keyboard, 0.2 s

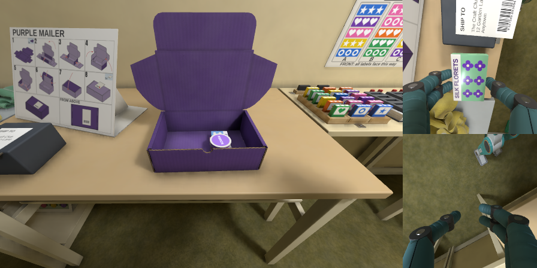R 404 142 35, -3 100 -5, -86 0 51, 30, tips 0 -24 146, 12 23 147, -12 23 147. L -561 154 256, -1 100 -1, 3 -1 -100, 52, tips 0 33 145, 12 -36 147, -12 -35 147. Base. Head 0 38. Camera 1044, 0 61 79, 100 0 0

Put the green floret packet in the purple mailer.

R> x1 L> d56 r4 w4 x15
